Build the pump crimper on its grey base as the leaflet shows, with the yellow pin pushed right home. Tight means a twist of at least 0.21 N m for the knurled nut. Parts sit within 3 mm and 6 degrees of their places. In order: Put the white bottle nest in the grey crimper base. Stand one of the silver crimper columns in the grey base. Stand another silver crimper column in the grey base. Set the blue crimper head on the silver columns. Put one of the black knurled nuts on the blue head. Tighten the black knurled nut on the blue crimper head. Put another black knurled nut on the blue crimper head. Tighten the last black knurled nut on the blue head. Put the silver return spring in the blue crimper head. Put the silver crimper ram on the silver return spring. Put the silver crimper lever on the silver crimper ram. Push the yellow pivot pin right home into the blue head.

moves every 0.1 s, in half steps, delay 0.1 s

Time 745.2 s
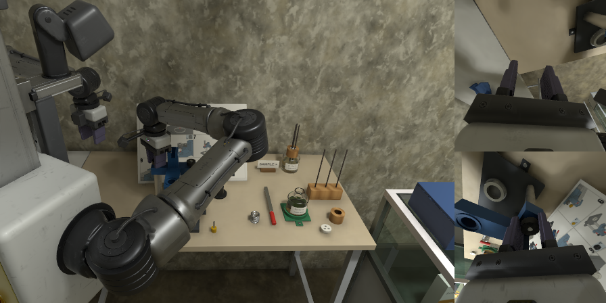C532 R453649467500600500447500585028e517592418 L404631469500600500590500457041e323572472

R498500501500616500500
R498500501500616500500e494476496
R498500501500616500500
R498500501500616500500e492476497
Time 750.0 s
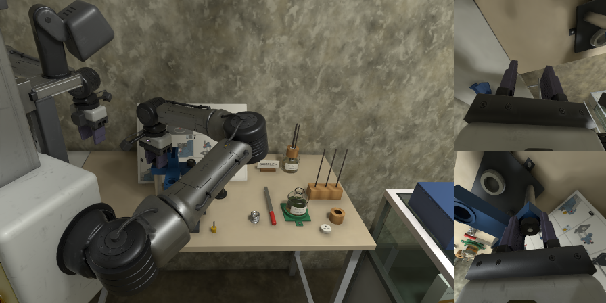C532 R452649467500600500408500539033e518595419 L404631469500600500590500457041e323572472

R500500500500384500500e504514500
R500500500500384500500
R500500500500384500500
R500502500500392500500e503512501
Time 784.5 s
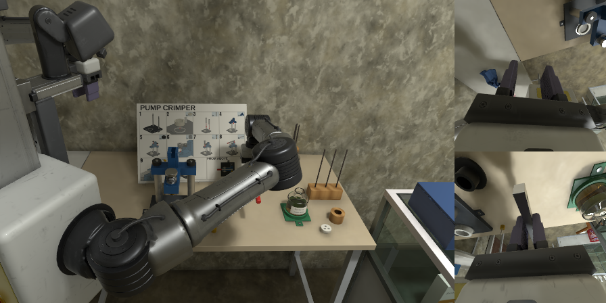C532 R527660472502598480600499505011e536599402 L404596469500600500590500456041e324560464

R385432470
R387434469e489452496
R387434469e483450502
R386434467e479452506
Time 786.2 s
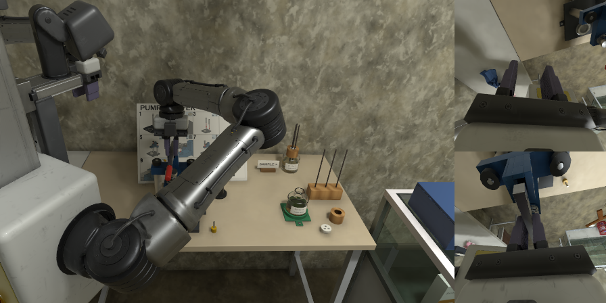C532 R467632455501598479600500506011e523576407 L404596469500600500590500456041e324560464

R500518500500500500500
R500518500
R500518500
R500516500
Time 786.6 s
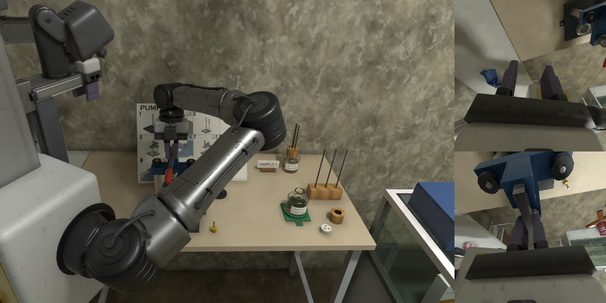C532 R467636455501598480600500506011e523578407 L404596469500600500590500456041e324560464

R500516500
R500514500
R500510500
hold
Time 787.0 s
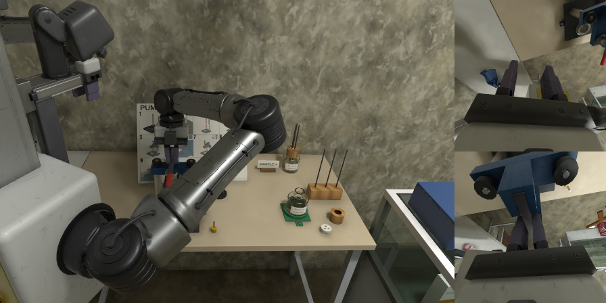C532 R467639455501598480600500506011e524580408 L404596469500600500590500456041e324560464

hold
R500502500500500500514
hold
hold
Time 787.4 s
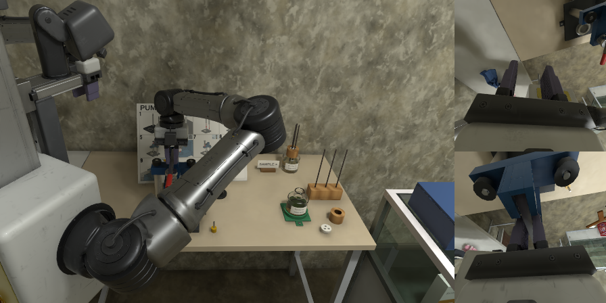C532 R467639455501598479600500506017e524580408 L404596469500600500590500456041e324560464

hold
hold
hold
R500480500
R505464497502500499504
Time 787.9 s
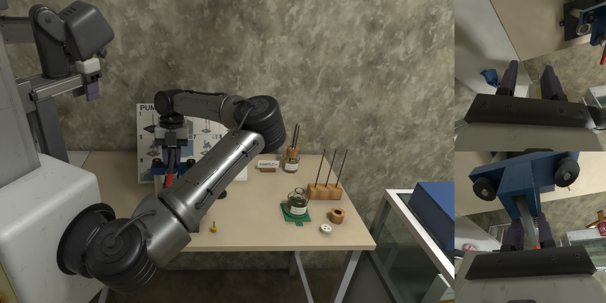C532 R467639455501598479600500506025e523580408 L404596469500600500590500456041e324560464

R527466487504508500500e518478469
R555486471506516499500e542486446
R579520456508524498500e563504429
R590548451510526497500e573522422
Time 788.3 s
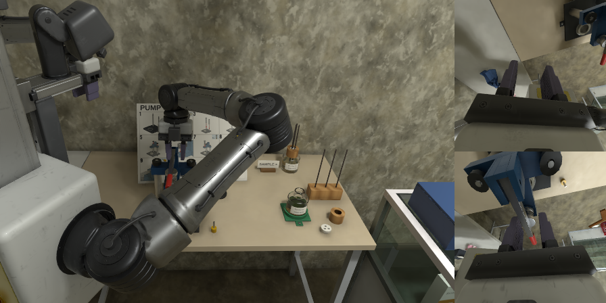C532 R474634451500599483600499498029e531577398 L404596469500600500590500456041e323560464

R591566450511528499500e570536421
R588574452513530498500e565540419
R578588459512532496500e553546431
R564600466512532496500e541550448
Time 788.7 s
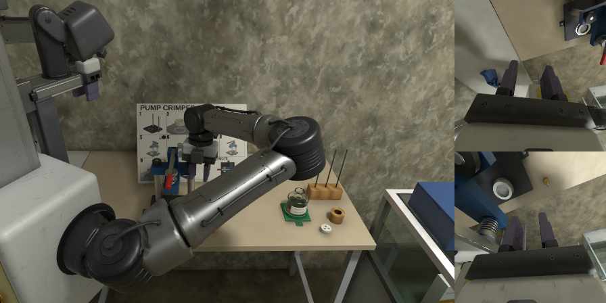C532 R493648441499600491597499477029e545585382 L404596469500600500590500456041e323560464

R541602480510528497500e528550471
R523594488510524497500e515544490
R509572496508518498500
R504548500506512499500
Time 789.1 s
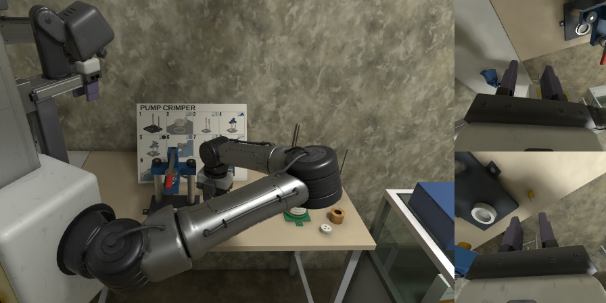C532 R501668437500600498591500459029e549595378 L404596469500600500590500456041e323560464

R501524502
hold
hold
hold
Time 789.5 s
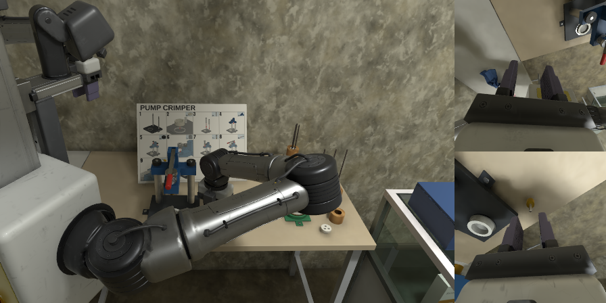C532 R501673437500600501590500456029e549596379 L404596469500600500590500456041e324560464

R500520500
R500540500
R500554500
R500552500
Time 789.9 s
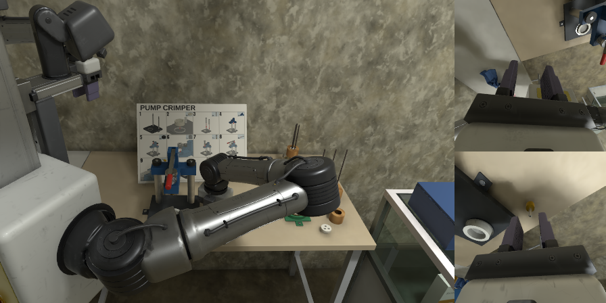C532 R501680437500600500590500456029e549600380 L404596469500600500590500456041e324560464

R502544499
R500532500
R500518500e497504508
hold
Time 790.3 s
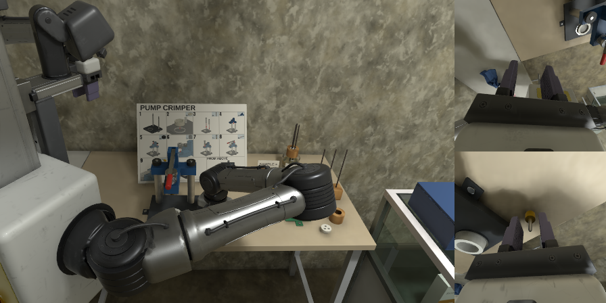C532 R501687437500600500590500456029e549604382 L404596469500600500590500456041e324560464

hold
R500500500500500500470
hold
hold
hold
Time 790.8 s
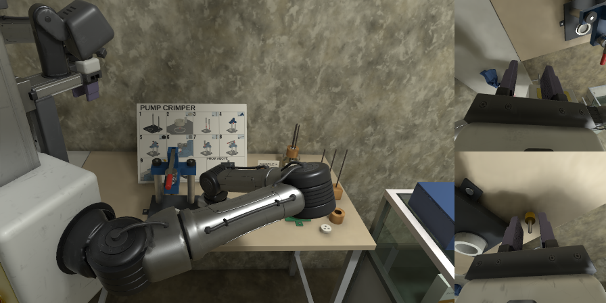C532 R501687437500600500590500456029e549604382 L404596469500600500590500456041e323560464

hold
hold
hold
hold
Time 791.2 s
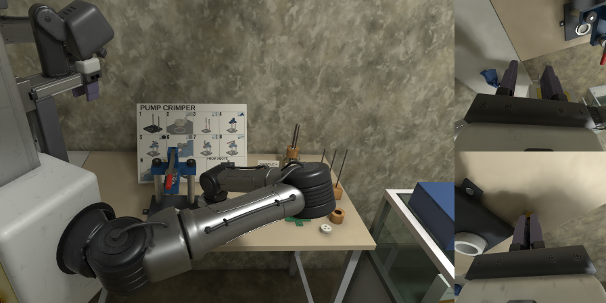C532 R501687437500600500590500456005e549603382 L404596469500600500590500456041e323560464

hold
hold
R500480500 L520506495501514497496
R501456502504500503500 L543514488499528494500
R501424506522500514500 L573522480500546491500
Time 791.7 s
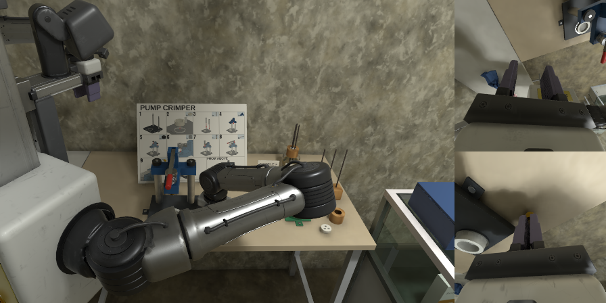C532 R501683438499600502590501456004e549602381 L408597468502600500585499448037e326560466

R496404506544500530500 L595530475500558487500
R496390504558500540500e535500364 L612536469501570484500e585510532
R496386502564500544500e528512354 L619540466500576482500e594516532
R499382498567500545500e518526352 L621538465502578481500e601524533
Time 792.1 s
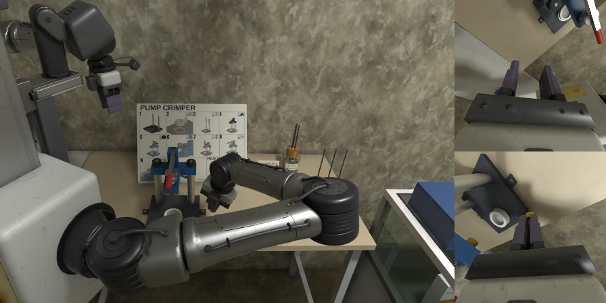C532 R500661439475590536585538463004e556601356 L430604462511599497552492415037e343562472

R503382492569500544500e509534355 L621538465502578481500e604534534
R505386487566500543500 L621538465502578481500e607540527
R506394486561500541500 L621540465500578482500e609546522
R505416488547500532500 L621538465500578482500e613552516
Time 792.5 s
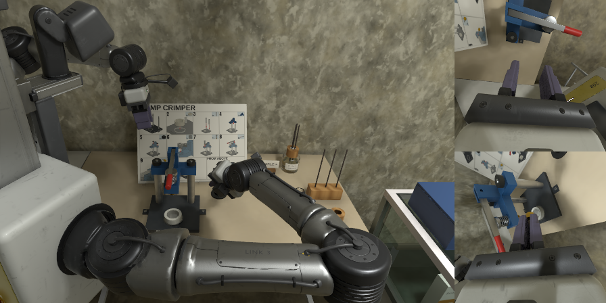C532 R501638436453554570568573489004e556608330 L455612455520597489497489401037e366570478

R505442493533500522500 L619538466500578482500e614556509
R503470496517500512500 L619538466501578479500e612560500
L618538464501578479500e615564490
R500500500501500502500 L608536466500572482500e609562482
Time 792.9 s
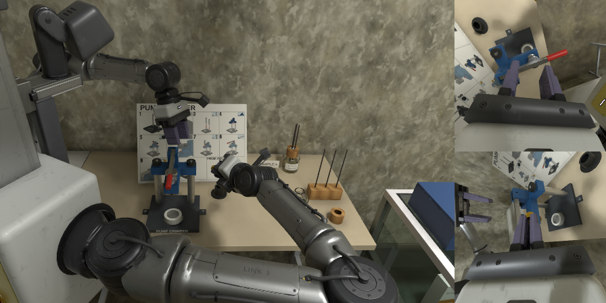C532 R501630435449538577560580501004e555610324 L479619448523594477444493417037e389582478

L597532470502564486500e598554474
L573524480501548488500e574538474
L547518488501532493500
L522508496500516496500
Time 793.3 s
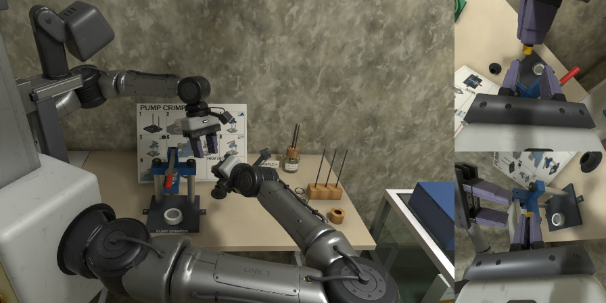C532 R501630435448537577559580501004e555610324 L495625443521593469418499443037e406590474

hold
hold
hold
hold
L504514496
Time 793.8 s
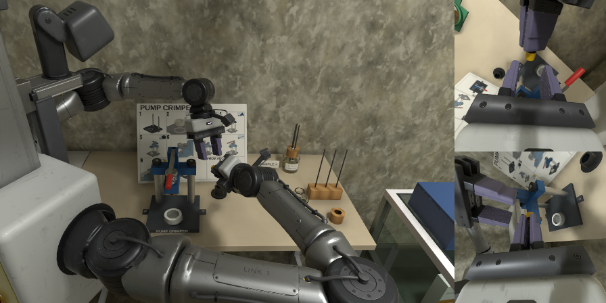C532 R501630435448537577559580501004e555610324 L496625443521592468417500445037e407591473

L509528491
L510536488
L508534489
L506532490
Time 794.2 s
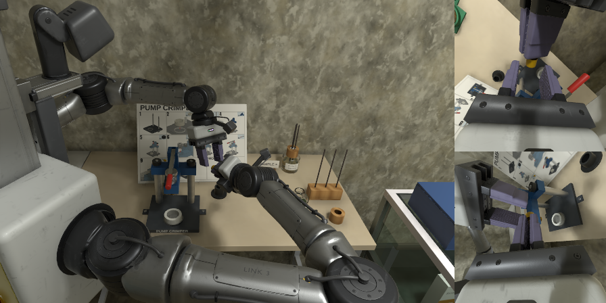C532 R501630435448537577559580501004e555610324 L498631441521592468417500445037e408595473

L506528490
L504518494
hold
hold
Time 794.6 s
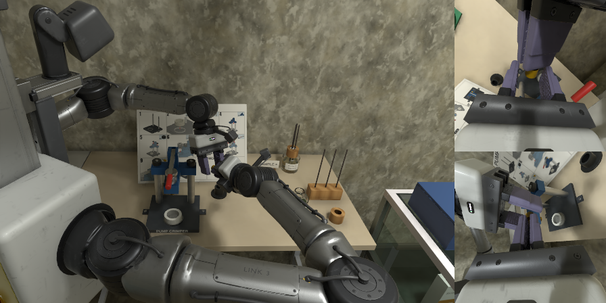C532 R501630435448537577559580501004e555610324 L498635440521592468417500445037e409597473

L500498500500498500462
hold
hold
hold
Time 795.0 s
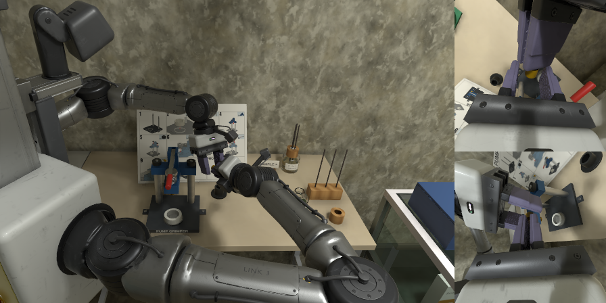C532 R501630435448537577559580501004e555610324 L498635439521592468417500444028e409597473

hold
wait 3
R500500500500500500521
hold
hold
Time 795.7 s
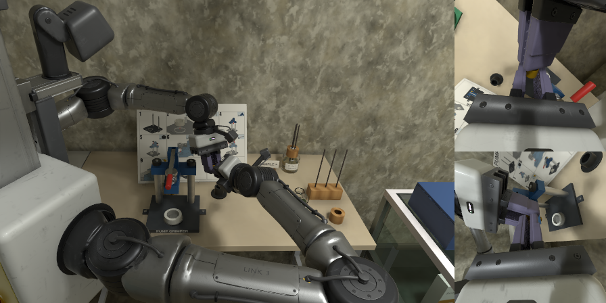C532 R501630435448537577559580501004e555610324 L498635440521592468417500444016e409597473

hold
hold
hold
hold
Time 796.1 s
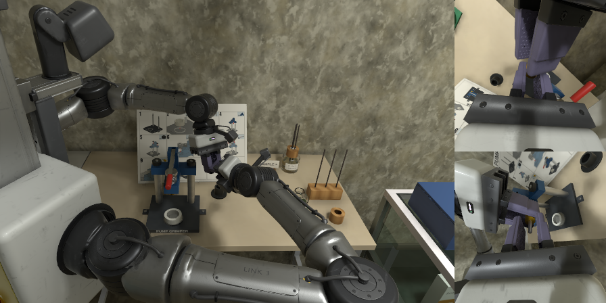C532 R501630435448537577559580501025e555610324 L498635440521592468417500444016e409597473

hold
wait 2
R509494487
R521486470500500500540
R538476446500500500540
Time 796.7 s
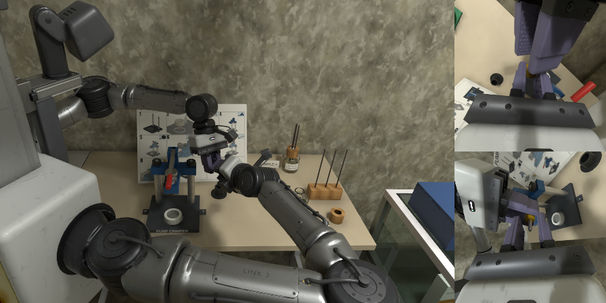C532 R503629433448537577559580501025e554611320 L498635440521592468417500444016e409597473

R551470432500500500540 L500502500502504499500
R561470430500500500540 L496502506504516498500
R562476436500500500540 L495504513505530497500
R550484453500500500540 L493504526511550495500e504506498
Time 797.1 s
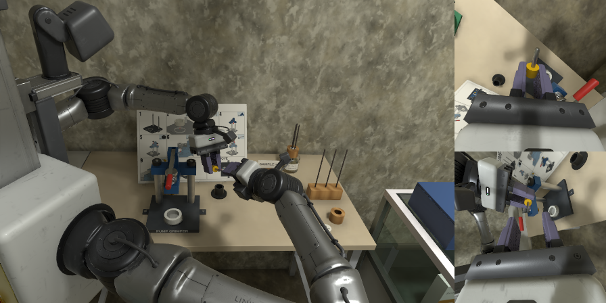C532 R515623419449538577559580500049e548616303 L498635441519593468411502454016e410598473

R534490470500500500540 L489506532514566493500e507506496
R518494487500500500536 L487508538516574492500e507506496
L487510538516578492500
L488508539516580492500
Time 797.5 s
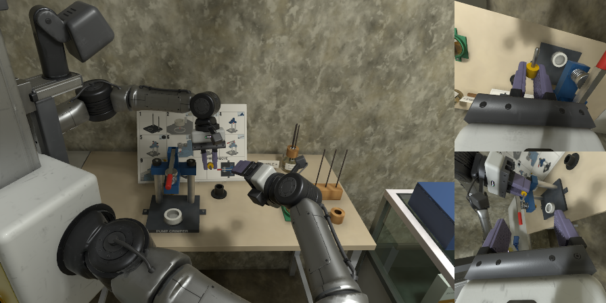C532 R520622415449537577559580501085e546617298 L495637448508595471400509503016e411599472

L487508538516580492500
L488508539516580492500e507500496
L488508539518580491500e502496499
L489508541518580491500e498496501
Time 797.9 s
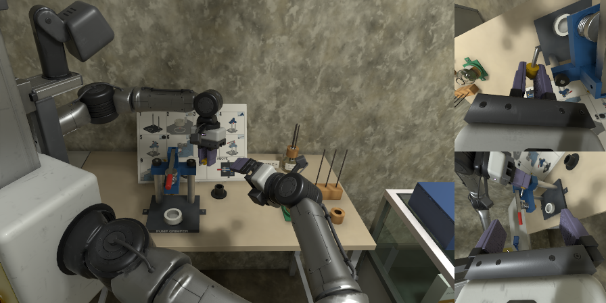C532 R520622415449537577559580500094e546617298 L493639456500598481419511557016e412600472

L489508541516580492500e493498504
L491508540516580492500
L490506538516578492500
L485506532516574492500
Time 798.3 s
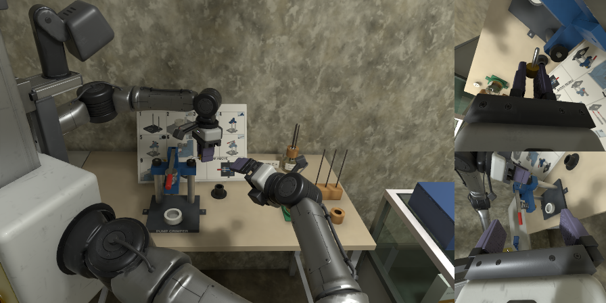C532 R520622415449537577559580500094e546617298 L491640464498600493463506593016e410601473

L480506528514566493500
L471504519509542496500e465492520
L467504510e465494520
L475500503
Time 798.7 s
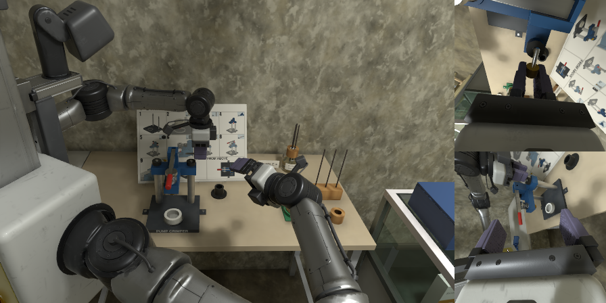C532 R520622415449537577559580500094e546617298 L485641468501600501494499600016e404600477

hold
hold
hold
hold
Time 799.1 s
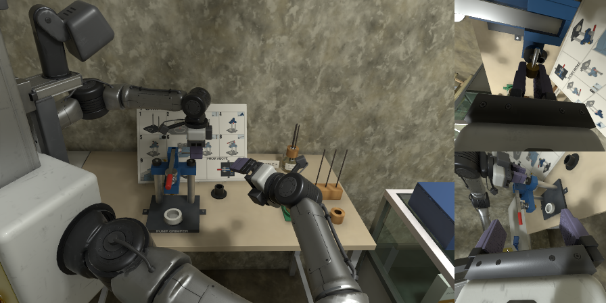C532 R520622415449537577559580500094e546617298 L484641469500600500494500600016e403600477

hold
L496500500
L491500500
L487500500
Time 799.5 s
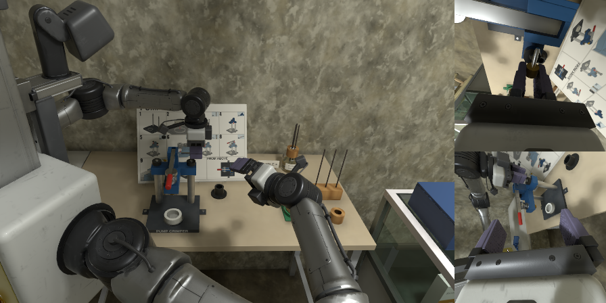C532 R520622415449537577559580500094e546617298 L483641468500600500494500600016e402600478

L487500500
L488500499
L490500498
L488500499
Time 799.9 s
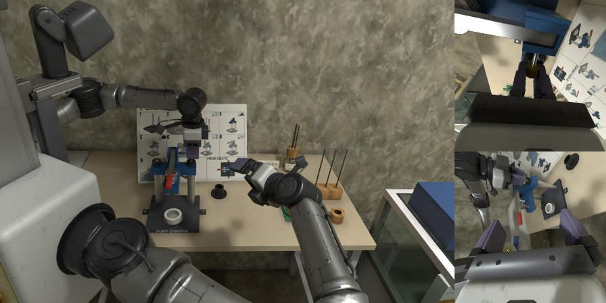C532 R520622415449537577559580500094e546617298 L481641468501600500494500600016e400600479

L487500500
L482500500499500503500
L481502498
L479502497
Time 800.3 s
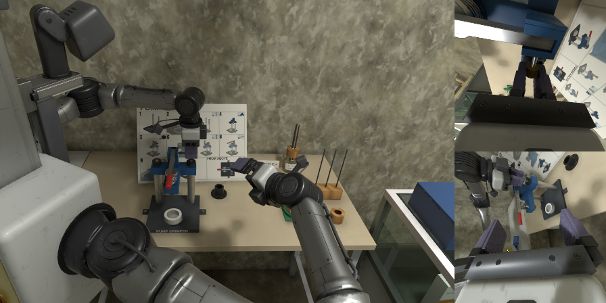C532 R520622415449538577560580500094e546617298 L480641468501600500494500600016e398600480

L477502498
R495502498 L477502498
L477502498
L477502498
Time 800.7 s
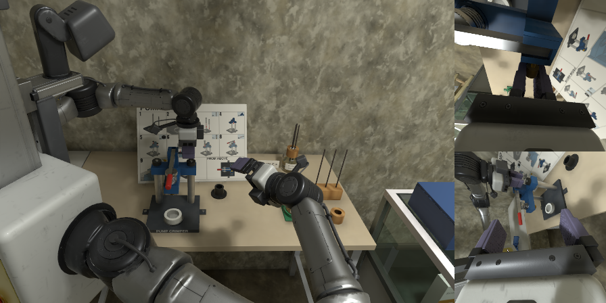C532 R520622415449538577560580500094e546617298 L477641468501600500494500600016e396601481

L477502498
L479502497
L477502498
L477502498
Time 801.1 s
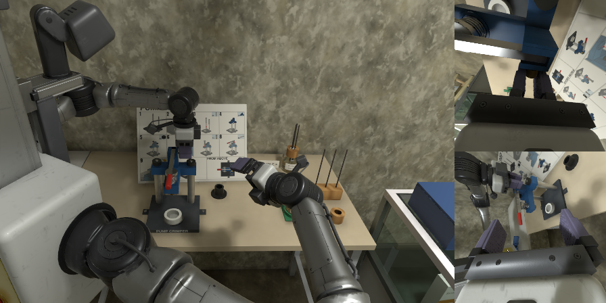C532 R520621415449538577560580500094e546617298 L475641468501600500494500600016e394601482

L477502498
L474502497
L470502497
L490502498499500503500
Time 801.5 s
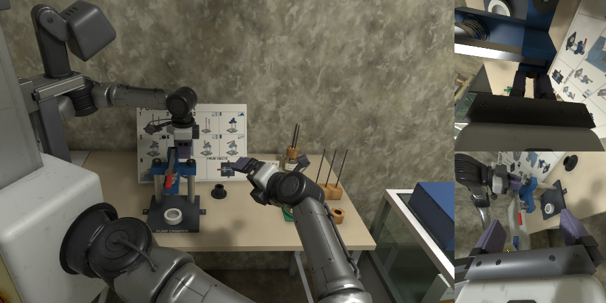C532 R521621415449538577560580500094e546617298 L475641468503600500494500600016e392601483

hold
hold
hold
hold
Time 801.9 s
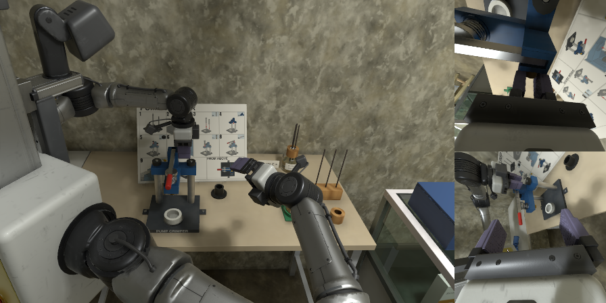C532 R520621415449538577560580500094e546617298 L475641468502600500494500600016e393601482

hold
L491502500500500504518
L493502499
hold
hold
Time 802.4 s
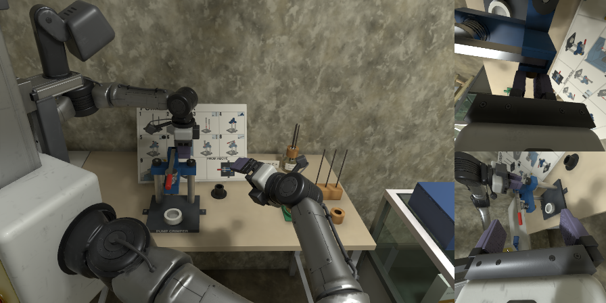C532 R520622415449538577559580500094e546617298 L475641468501600500494500600016e394601482

hold
L492500497499500503500
L493502495
hold
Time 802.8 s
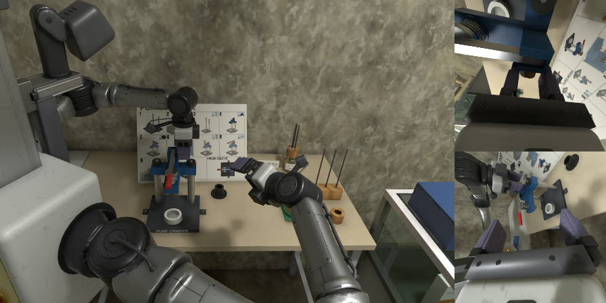C532 R520622415449537577559580500094e546617298 L474641468500600500494500600034e394601482

hold
L503484496
L510462497500500500540
L515434499500500500540
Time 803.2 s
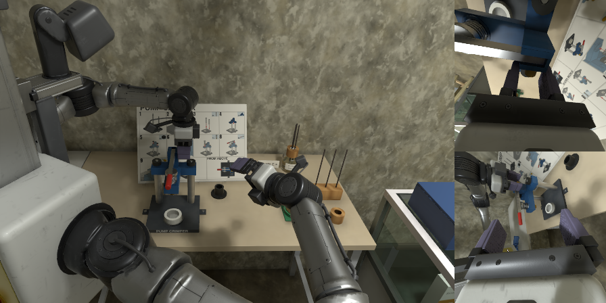C532 R519622415449537577559580500094e546617298 L475638468500600500494500600034e395599481

L519418502500500500540
L523410502500500500540e526448476
L528412502500500500540e528446471
L523432502500500500540
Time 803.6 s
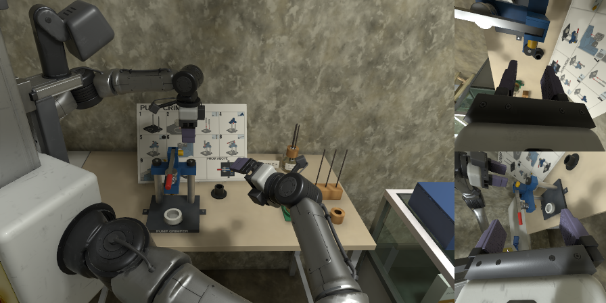C532 R519622415449537577559580500094e546617298 L480620468500600500494500600052e400589477

L518454500500500500540
L509476500500500500533
hold
hold
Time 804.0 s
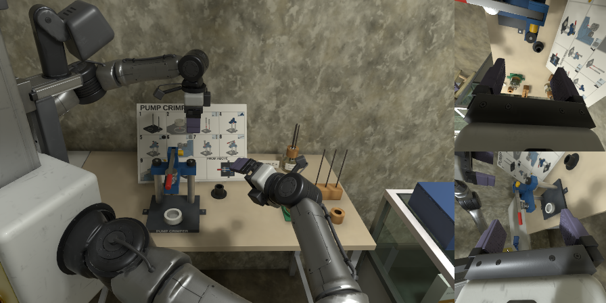C532 R520622415449537577559580500094e546617298 L482614468500600500494500600088e403586474

hold
hold
hold
hold
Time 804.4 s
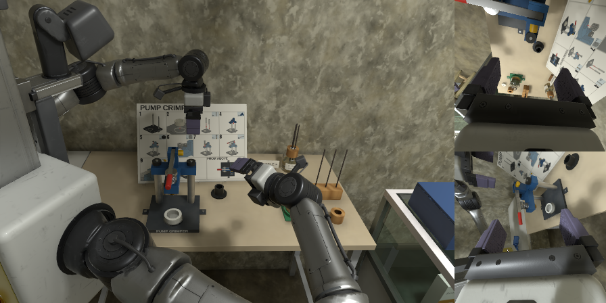C532 R520622415449537577559580500094e546617298 L482614468500600500494500600094e403586474

hold
hold
hold
hold
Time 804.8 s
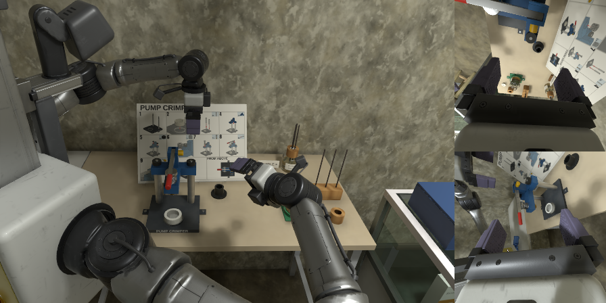C532 R520622415449537577559580500094e546617298 L482614468500600500494500600094e403586474

done
